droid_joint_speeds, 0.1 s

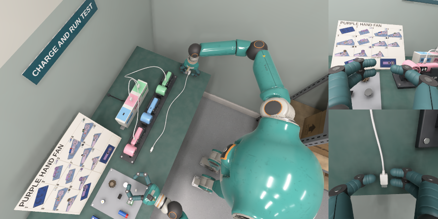R joints 66 82 -55 87 88 -77 20, 502 -444 1, 0 0 -100, 100 3 0, 28, tips 0 -23 130, 12 22 130, -12 22 131. L joints 7 39 -7 133 -26 -32 148, 505 276 128, 100 -9 0, -9 -100 0, 27, tips 0 23 130, 12 -21 131, -12 -22 131. Torso joints 427. Base. Camera 381 189 1012, 15 -31 -94, -90 -44 1

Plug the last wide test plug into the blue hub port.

[-0.02, -0.02, -0.01, -0.02, -0.01, 0.03, -0.01, 0.78, 0.000, 0.000, 0.000, 0.000, 0.000, 0.000, 0.000, 0.000, 0.000, 0.02, 0.00, -0.01, -0.01, 0.00, -0.01, -0.01, 0.78, 0.000, 0.000, 0.000, 0.000, 0.000, 0.000, 0.000, 0.000, 0.000, 0.000, 0.000, 0.000, 0.00]
